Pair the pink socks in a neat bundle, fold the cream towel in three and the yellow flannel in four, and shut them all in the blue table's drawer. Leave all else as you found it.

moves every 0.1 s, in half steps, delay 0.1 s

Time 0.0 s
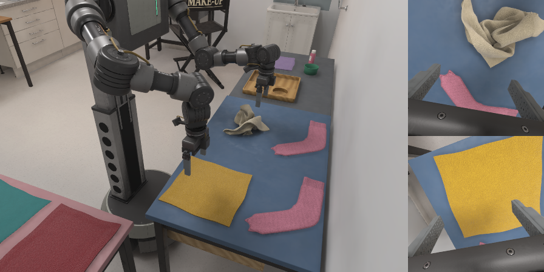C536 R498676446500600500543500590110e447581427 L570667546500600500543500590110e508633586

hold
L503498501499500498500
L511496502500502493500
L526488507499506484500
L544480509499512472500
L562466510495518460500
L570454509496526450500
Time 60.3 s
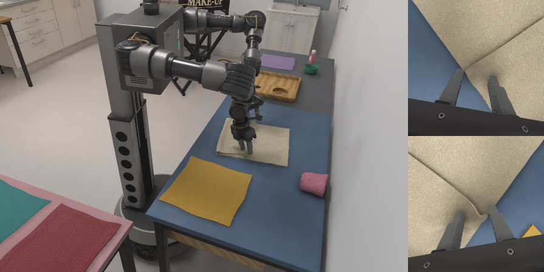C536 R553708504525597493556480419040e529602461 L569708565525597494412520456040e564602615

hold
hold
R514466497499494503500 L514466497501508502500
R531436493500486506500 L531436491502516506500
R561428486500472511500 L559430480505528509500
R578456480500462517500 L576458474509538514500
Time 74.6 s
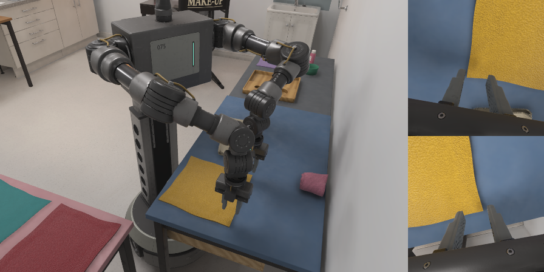C536 R528702416498600501591502458037e476603426 L549702467498600501410498543034e585604506

R495558502 L500556500500498500500
R497544501498500499463 L499544502500498500466
R499524502 L497524501
R496512503500500500500 L496512503501500503500
R491510504504500505500 L493510505502500505500
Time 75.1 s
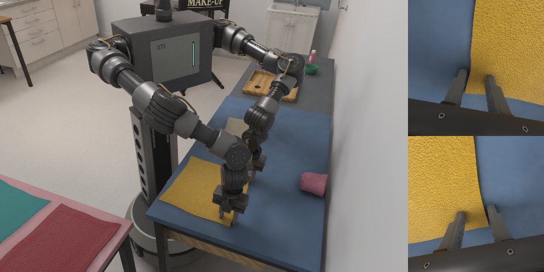C536 R527714416498600500591502458032e476612427 L549714467498600501409498542024e584612506

R486508504504500509500 L489510508505500507500
R486508506504500509500 L487508507505500507500
R486508506502500508500 L486508509505502507500
hold
R490506502503500504500
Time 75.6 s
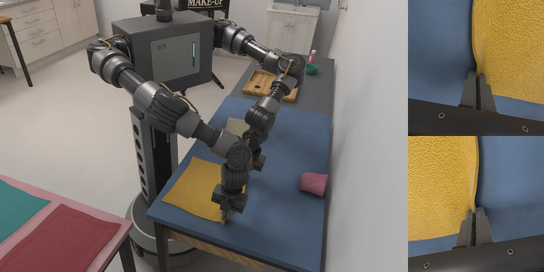C536 R525714418494600503591507458003e477612428 L547714467493600503409493542003e584613506

R496506500 L499506502
R496500500 L499502502
R493480501 L495482504
R489462503 L492462507
R492462502 L493460505
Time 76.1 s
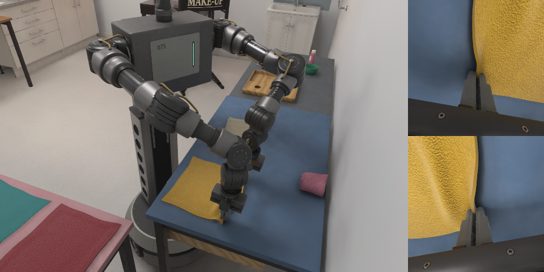C536 R523713418492600504590509458003e477611428 L546713468492600504410491542003e584613506

hold
R499494502
hold
hold
hold
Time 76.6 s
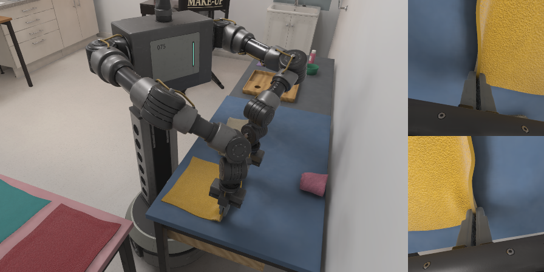C536 R522708418492600504590509458003e475607426 L545708469492600504410491542003e585610507

hold
R496498503
hold
hold
hold
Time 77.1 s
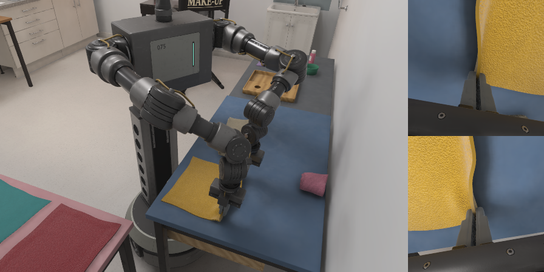C536 R522708419492600504590509458003e475607426 L545708469492600504410491542003e585610507

hold
hold
R476470512 L476470512e497476494
R452440522 L449440523e495456493
R431420531 L428420532501500503500
R419422536501500503500 L419422536
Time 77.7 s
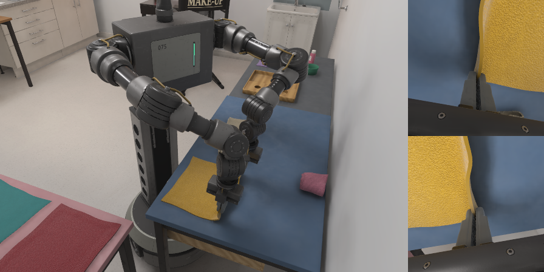C536 R519703420492600503590508458003e471602422 L542704470492600504410491542003e585606506

R415438541503500504500 L416436539503500504500
R411454543503500506500 L409454542503500504500
R404484548505500507500 L406484545504500505500
R400508546 L400510546504500505500
R404540544503500504500e449520477 L407540543503500504500
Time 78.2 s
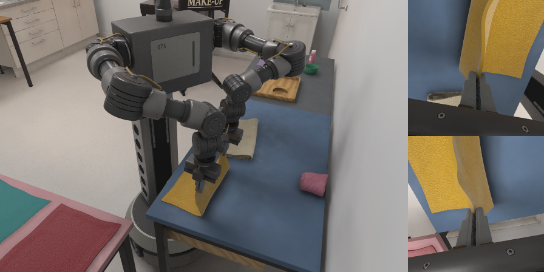C536 R499690429490599504590511458003e454592413 L522690479490599505410489542003e579599501

R415558541503500504500e461538484 L416558539501500503500
R431572536e474548489 L430572533501500503500
R446576528e480560491 L445576527
R463572519 L463572519
R473566513500500500540 L475568514499500502540
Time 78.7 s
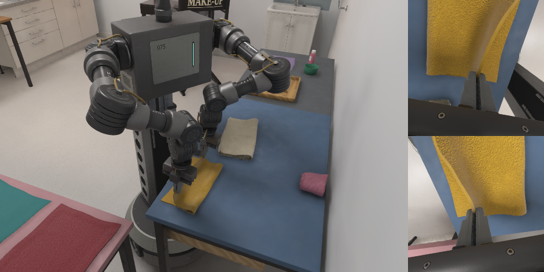C536 R480703438488599506590513459003e445601409 L503704488488599506410486542003e567613494

R485544508500500500540 L485544508499500502540e486534501
R488520505500500500540 L490520506500500500540
R487500507500500500540 L488500505
R481498510500500500528 L482502508
R476498510 L478500511
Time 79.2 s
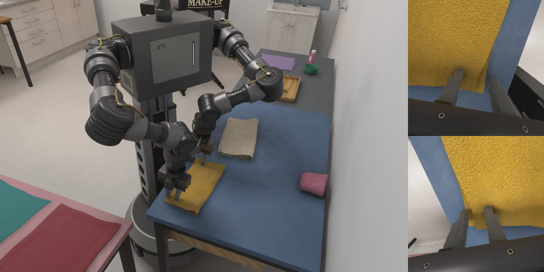C536 R475712440488599506590514459034e443608409 L498712490488599506410486542045e563621493

R476498510 L476500512
R482498508 L484500509
hold
hold
hold
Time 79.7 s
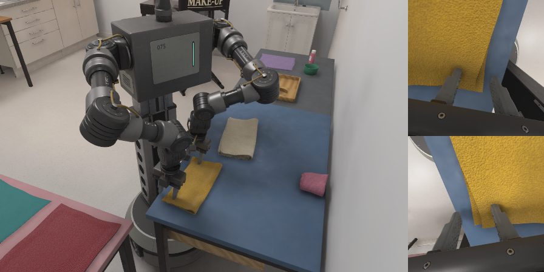C536 R471711442488599506590513459048e440608408 L494712492488599506410487542046e559621491

hold
hold
R498460495 L505456498500498500500
R495420488500500500497 L516412495501494498503
R490394472 L545394483498482495500e536398501
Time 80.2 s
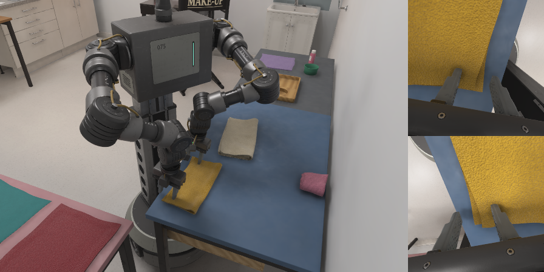C536 R471710442488599506590514459048e440607408 L494710492488599506410486541046e559620491

R482400461500500500493 L574414476498470490503e543388509
R475408441 L601444463499460486500
R472416430499500502497 L618470457500454482503
R469424422 L624490455500450482500e556462535
R472432426 L626494456499450481500
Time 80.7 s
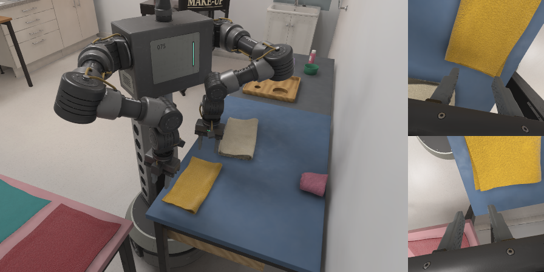C536 R467687431488599505590513459038e427588406 L512692486495600503402495519054e570599494

R480454448 L625494458497450480500
L624496460499450481505e533474527
R497496496 L625494458497450480500e528474524
L626494456494450481500e524478522
L623494457492452482500
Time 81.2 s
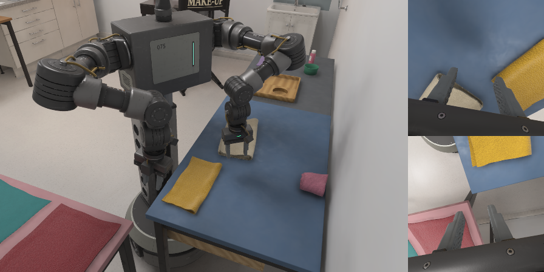C536 R463678421488599505590513459038e419581406 L541691476509600503403510478059e579592502

L623494457492452482505
L625494458489452483500
L624494455485452481503
L624494455484452480500
L623494457485452481500
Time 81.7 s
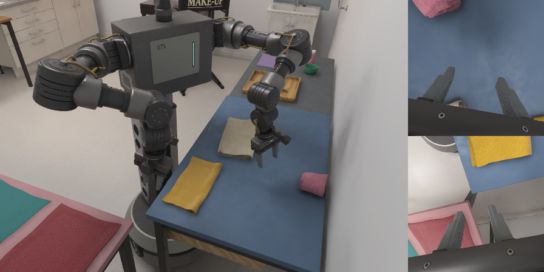C536 R463678421487599505590514458038e419581406 L570690466522598502421519441067e585591507

L625494458484452483500
L625494458484452483505
L623494457483452482500
L615494459485456481500
L577496471489470487500
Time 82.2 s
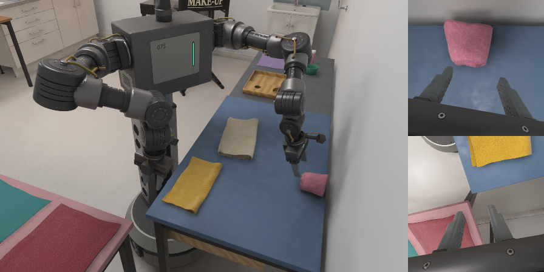C536 R463678421487599505590514458038e419581406 L600688456535594502453519414072e585595507

L533498486
hold
hold
hold
L500500500
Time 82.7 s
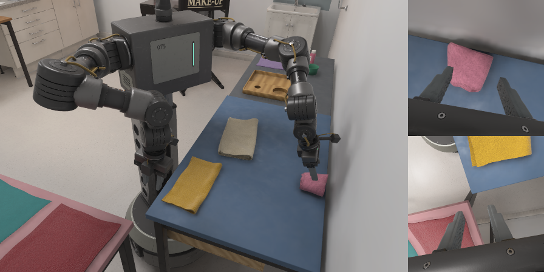C536 R463678421487599505590514458038e419581406 L609688453540592502466517407072e583597505

hold
R501502498 L500502500
hold
hold
hold
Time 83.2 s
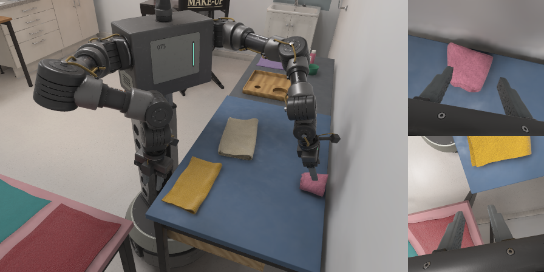C536 R463678421487599505590514458038e419581406 L610688453540592502466517407072e584597505

L501530498501498498500
L503560499501496498500e483542482
L503584499e478560481
L505582498500496500500e481564490
L503574499e483566493
L502562501e486556497
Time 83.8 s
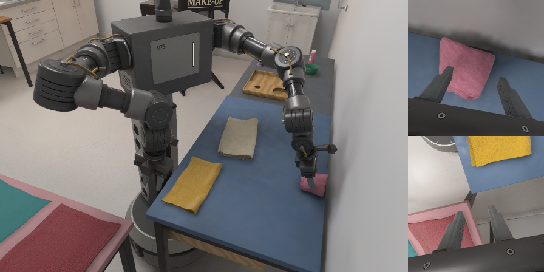C536 R463678421487599505590514458038e419581406 L610701452541591504468518407072e580607502

L500548500498498499500
R500498500 L500538500498498499460
L500524500500500500460
L503512504503500499460
L502510510503500499460
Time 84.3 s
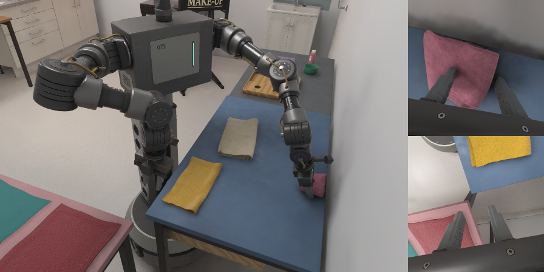C536 R463678421487599505590514458038e419581406 L611711452541591504470518406056e577616501

L505514516504500500490
L507516520506500501490
L508520523506500501490
L509522525507500499490
L508522527507500499491
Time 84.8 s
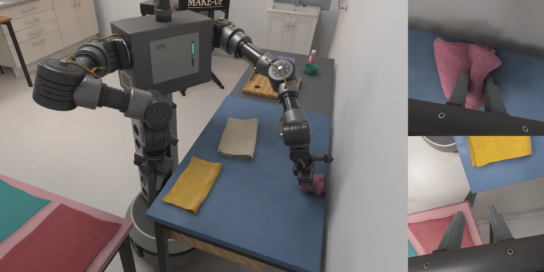C536 R463678421488599505590513458038e419581406 L612711455543590508470523407018e576616500

L508522523506500501491
L507520517504500502491
L503520511501500503492
L504514509501500503492
L506492514501500503492
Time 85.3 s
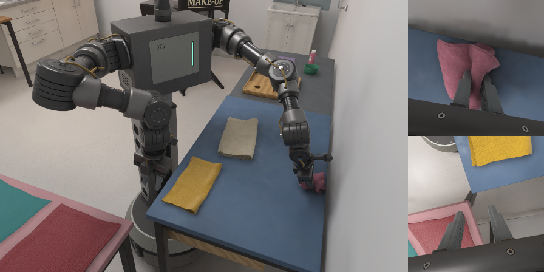C536 R462678421488599505590513458038e419581406 L612711458544589511470526408015e577616501

L507468522501500503493
L506442526501498503493
L501426528501498503493
L487416529503498506500
L472414531504498509500e528422524
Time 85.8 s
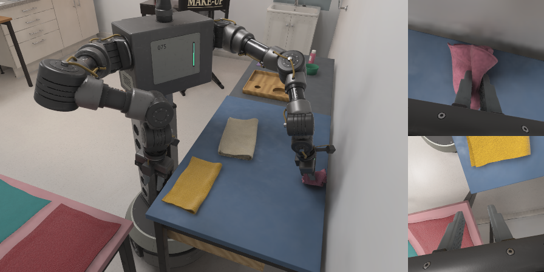C536 R463678421487599505590514459038e419581406 L613702463543590511470526408013e584608506

L459414530506496514500e514406517
L450416534507494517500e504396514
L442416537509494521500e499400515
L443420535508494520500e494406515
L460446524506496514500e493436510
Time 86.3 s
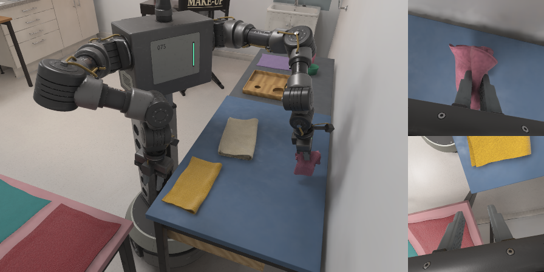C536 R463678421487599505590514458038e419581406 L604683470532593516470526408013e588587510

L482476513
hold
hold
hold
hold
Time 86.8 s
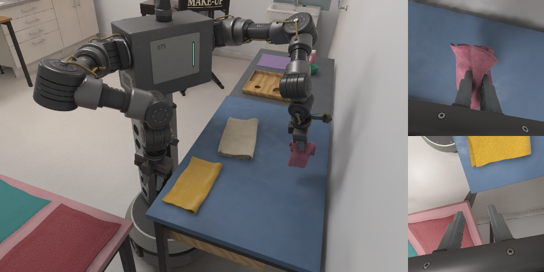C536 R463678421487599505590514458038e419581406 L599676473526595518470526408013e587579512

hold
hold
hold
hold
hold
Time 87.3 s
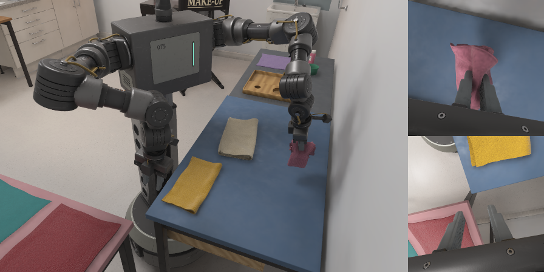C536 R463678421487599505590514458038e419581406 L599676473526595518470526408013e587579512

hold
hold
hold
hold
hold
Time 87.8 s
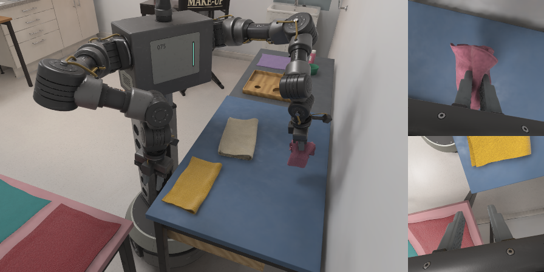C536 R463678421487599505590514458038e419581406 L599676473526595518470526408013e587579512

hold
hold
B499500499
B493500496
B483500491
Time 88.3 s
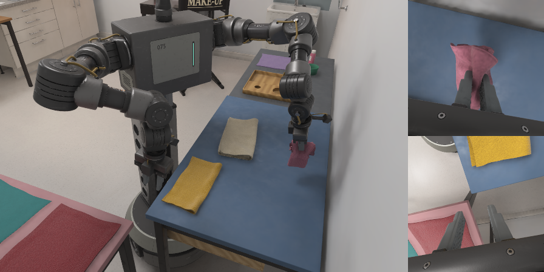C536 R463678421487599505590514458038e419581406 L599676473526595518470526408013e587579512

B470500484
B458501478
L492492507 B449501472
R493498505 L494494504 B441502468
B435502466
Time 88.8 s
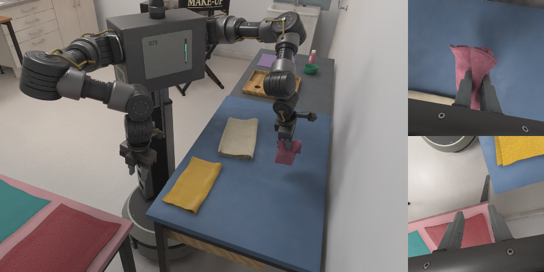C536 R446678434488599506587514453038e401581422 L585676477527595517464526410013e575579517

B431502464
B430502464
B432502464
B434502465
B441502469
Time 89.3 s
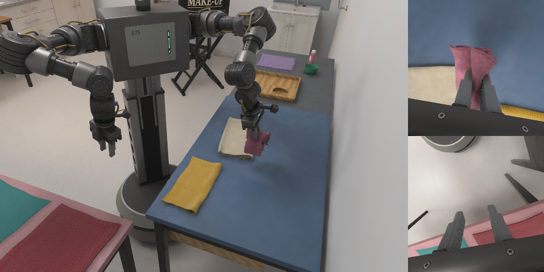C536 R412678466489599507581514442038e366581460 L555676491529595513453526416013e551579531

B448501472
B458501478
R505500497 B469501484
R505500495502500500500 L505504497 B481500489
R505502495 B492500495
